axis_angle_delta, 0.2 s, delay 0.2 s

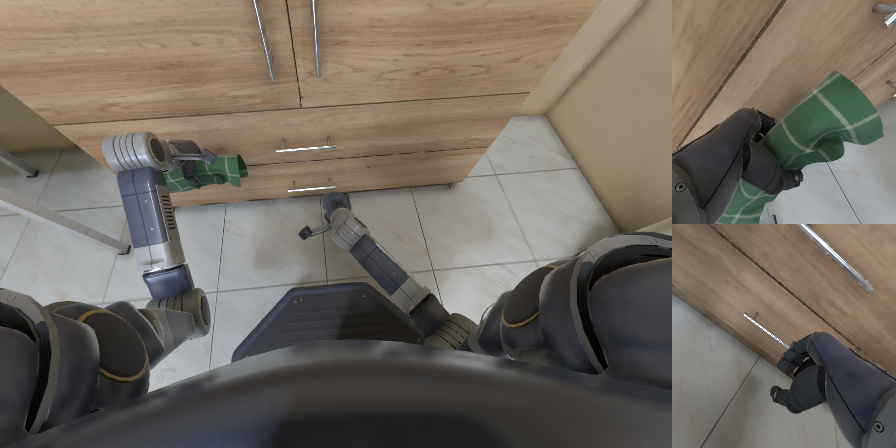R 474 -16 220, 22 8 -97, 97 10 23, 26, tips 15 26 124, 21 67 125, 4 67 125, -13 67 121, -28 70 110. L 534 322 381, 0 14 -99, -100 0 0, 41, tips 18 -14 124, 21 -70 126, 4 -68 125, -13 -68 122, -28 -67 110. Base. Head -5 64. Camera 94 -5 926, 43 -4 -90, -9 -100 0

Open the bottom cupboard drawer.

right position: 0.4 2.5 -2.4; rotation: -0.81 0.57 -0.13 3.6; thumb: 0.0 0.0 0.0; index: 0.0 0.0 -0.1; middle: 0.0 0.0 0.0; little: 0.0 0.0 0.0
left position: 0.0 0.0 0.0; gripper: 2.5; thumb: -0.2 -2.2 -0.3; index: 0.0 1.0 -0.3; middle: 0.0 0.4 -0.1; ring: 0.0 0.4 -0.1; little: 0.0 0.1 0.0
base: 0.0 0.0 0.0
